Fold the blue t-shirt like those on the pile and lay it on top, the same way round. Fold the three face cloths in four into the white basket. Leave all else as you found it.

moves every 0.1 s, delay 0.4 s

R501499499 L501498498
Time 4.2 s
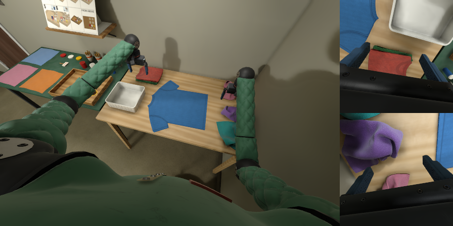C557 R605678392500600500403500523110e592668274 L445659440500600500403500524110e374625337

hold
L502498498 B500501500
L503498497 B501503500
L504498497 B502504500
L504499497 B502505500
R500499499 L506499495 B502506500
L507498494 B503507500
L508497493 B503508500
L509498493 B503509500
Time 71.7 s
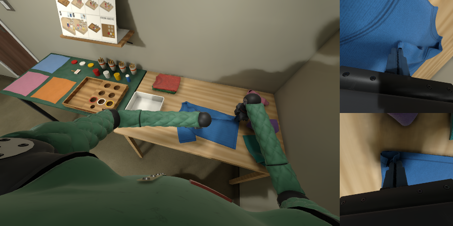C557 R616702366500600500494500400003e626664241 L540702367491586549485450585002e419649337

R499498498 L500498497
R498496496 L500497494
R498493496 L500495493
R498489495 L500492492
R497486492500501500503 L499489491499500499500
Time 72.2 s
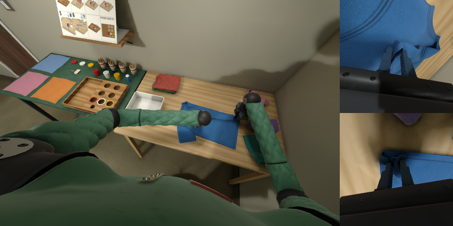C557 R616702367500600500494500400018e626664242 L540701368491586549485450585020e419648337

R493483483500503500500 L496485485495500499500
R488480472500506500505e495505483 L492482478490500498503
R486481465500508500500 L490483473488501498500
R486485464500508500500e504500476 L489486473488501498504
R488491464500507500500e521490475 L489490473488501498500
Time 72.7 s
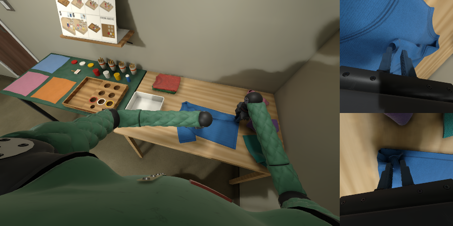C557 R614696362500600500492500400021e627664238 L539696363492588547484453587020e418649337

R489496464500507500500e530482475 L489495473488501498500
R489500464500507500500e526484474 L489499473489501498500
R489502464499507500500e511492473 L487502473490500498500
R500498500500500500500 L500499501501500500500
L508495513
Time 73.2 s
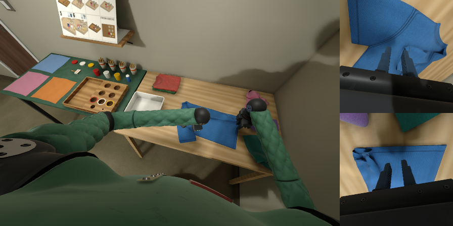C557 R608690343500600501478501402023e634661222 L534690349496597525485474595024e411651333

hold
hold
hold
hold
R500498499 L500499499
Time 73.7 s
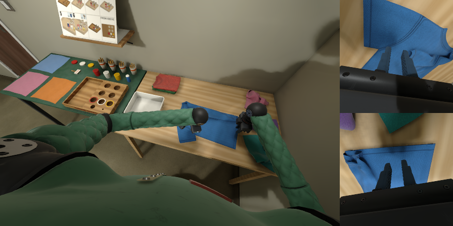C557 R606690341500600501476501403023e635660220 L534690346497597522485477596024e410651332

R501498499 L501499499 B500502501
R504499499 L503499498 B500504501
R505498498 L504499498 B500506500
R505498497 L505499498 B500507500
R506498498 L507498497 B500509500
R508499498 L509498497 B500510500
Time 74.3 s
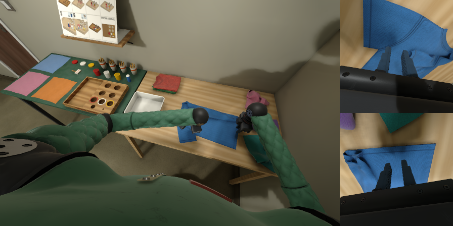C557 R607690341500600501476501403023e635660220 L534690346497597522485477596024e411652332

R510499497 L510499497 B500512500
R512498496 L511499496 B500513500
R512498495 L512499496 B500514500
R512498495 L513499496 B500514500
R514499496 L514498496 B500515500
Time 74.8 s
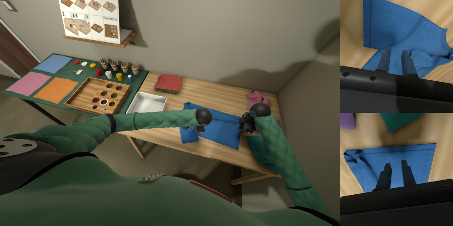C557 R612690340500600501476501403023e638658218 L539690345497597522485477596024e416653332

R515498496 L514498496 B500516500
R514498496 L514499496 B500516500
R514498496e503497498 L514499496 B500516500
R514498496 L514498496 B500516500
R514499495 L514498496 B500516500
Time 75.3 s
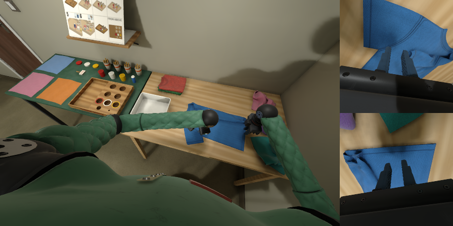C557 R620690338500600501476501403023e642655214 L547690343497597522485477596024e424654332

R513499496 L513499496 B500515500
R514498496 L514498495 B500515500
R512498496 L512498496 B500514500
R511498496 L512499497 B500513500
R510498497 L510499497 B500511500
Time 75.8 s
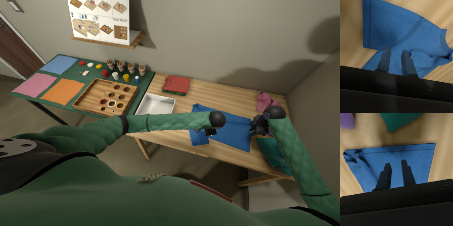C557 R628690336500600501476501403023e645652211 L555691341497597522485477596024e432656332

R509498497 L509498497 B500510500
R508499497 L508498497 B500509500
R507499498 L506499497 B500508500
R505498498 L504499498 B500507500
R502498498 L502499499 B500505500
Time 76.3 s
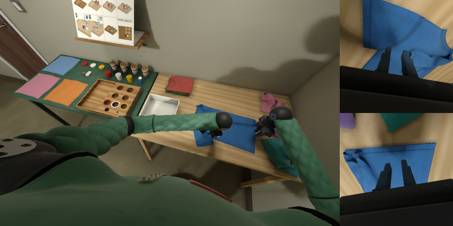C557 R634690334500600501476501403023e647650209 L562690340497597522485477596024e439656331

R501498498 L501498499
hold
hold
L500499499
hold
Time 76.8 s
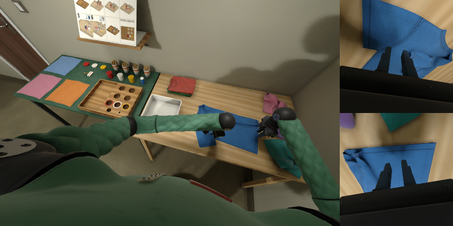C557 R637690333500600501476501403023e649648208 L564690339497597522485477596024e442656331

R498498500
hold
hold
hold
hold
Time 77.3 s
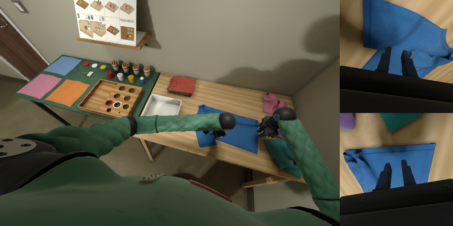C557 R637690334500600501476501403023e648648208 L564690339497597522485477596024e441656331

R499499499 L499499499
Re498496504 Le502495499
Re496492503 Le501490498
Re495490503 L499499500e501487497
Re495489503 Le501487496
Re495487503 Le501485496
Re495486503 Le501484496
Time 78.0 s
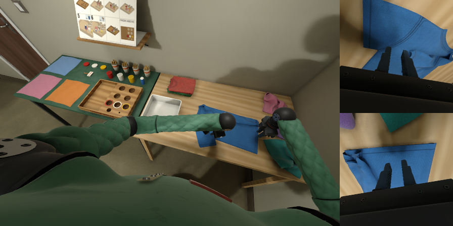C557 R637692334500600501476501403023e648648207 L564692339497597522485477596024e441656330

Re495486503 Le501484496
Re495486504 Le502484496
Re495488504 Le502486497
Re496491504 Le502488498
R499498499e497493504 L499498499e503491498
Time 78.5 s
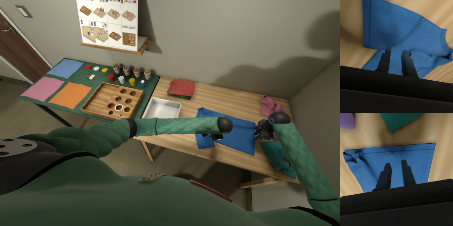C557 R637701333500600501476501403023e645650207 L564702339497597522485477596024e440658328

R499497499 Le503495499
hold
hold
R499498500
hold
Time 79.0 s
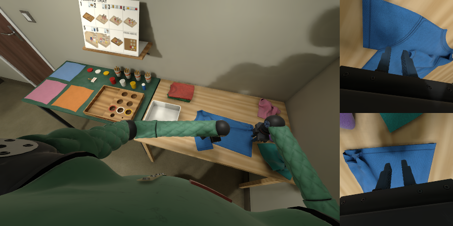C557 R637709333500600501476501403023e644652206 L564709339497597522485477596024e440660326

hold
Re495505504
Re485513504
Re476519504
Re472521505
Re472520506
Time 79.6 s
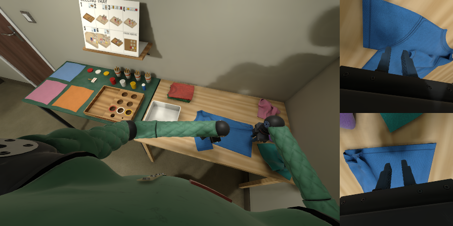C557 R637709334500600501476501403023e643653206 L564709339497597522485477596024e439660326

Re472519507
Re473518508
hold
hold
hold
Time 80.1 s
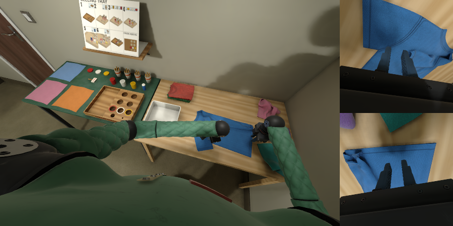C557 R637709334500600501476501403023e628663207 L564709339497597522485477596024e440660326

hold
hold
R497499493500501500500 L496500495498500500500
R495501486500502500500e493503492 L493501489497500499500
R493504478500504500500 L491503484495500499500
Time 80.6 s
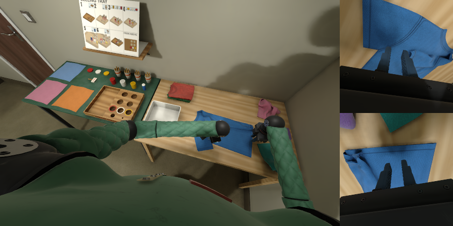C557 R637709334500600501476501403023e625666207 L565709339497597522485477596024e440660326

R492505474500505500500 L489505480493500499500
R492506470499506500500 L488506477492501499500
R492507469499506500500 L488506476492501499500
R492507470499505499500e488501476 L489507477493500499500
R493505474500504499500 L490506481494500499500
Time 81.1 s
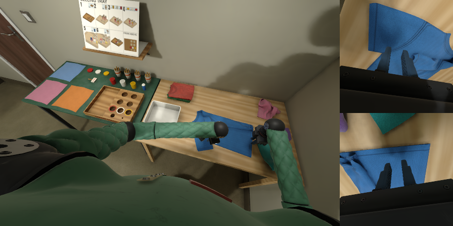C557 R635711326500600501472501404023e621666199 L562711334498599516485484597024e436662323

R493504479500504500500 L491505484494500499500
R495502485500503500500 L494502489496500500500
R498501493 L497500494498500500500
hold
hold
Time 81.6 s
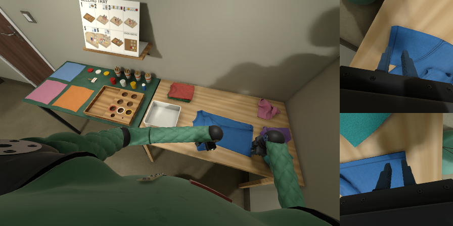C557 R632715312500600500463501407023e616666185 L556715323500600503485497599024e430666317

R499498499
hold
hold
hold
R498498499
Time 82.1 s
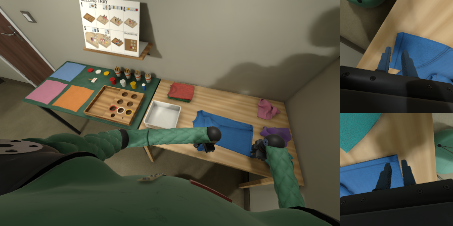C557 R631716309500600500461500408023e615666184 L555715321500600500485500599024e429666317

hold
hold
hold
R498506500 L498507499
R498513500 L498514499
R498514500500499500500 L499515500
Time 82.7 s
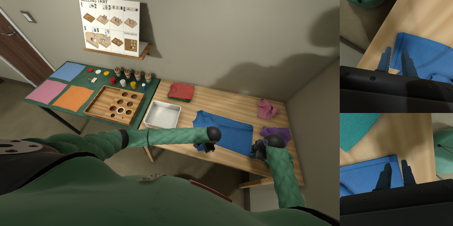C557 R631715309500600500461500408023e615666184 L555715321500600500485500599024e429666317

R499511500 L500511500
R499508499500500500500 L499508499
R499505499e496503504 L499505499
R499504499 L499504499
R499502500 L499502499
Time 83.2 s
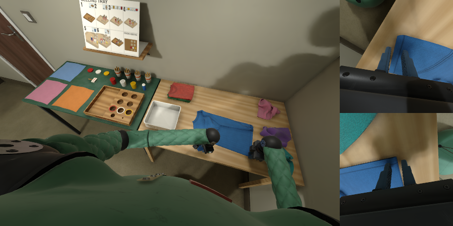C557 R631722309500600500462500408023e615666184 L555722321500600500485500599024e429667315

L499501500
R499500499500500500497 L499501500500500500496
hold
R499500499500500500496 L499501499500500500494
hold
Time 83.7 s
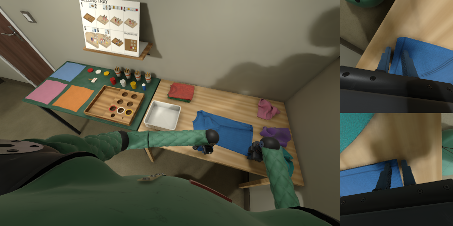C557 R631724309500600500462500408023e614667184 L555724321500600500485500599024e430667315

L499501498499500500497
hold
hold
R499500499499500500496 L499501499500500500497
hold
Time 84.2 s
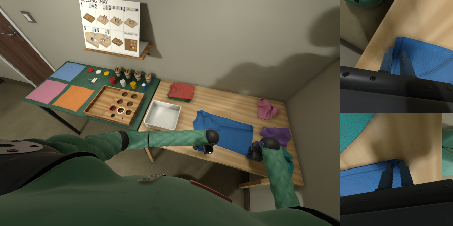C557 R631724309500600501461501408017e613667184 L556724321500600500485500599015e430667315

hold
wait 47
R498500499500500500496 L498501499500500500497
L498501499500500500505
hold
L499501499499500500510
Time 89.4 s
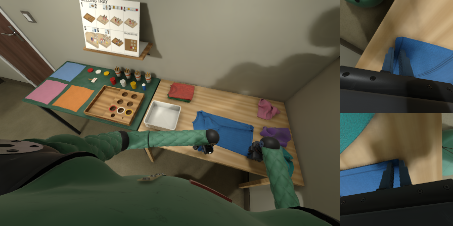C557 R631724310500600500461500408013e614667184 L556724321500600500485500599012e430667315

R499500498500500500497 L499501499499500500497
hold
R499500499499500500506 L499501499500500500494
L499501499500500500505
hold
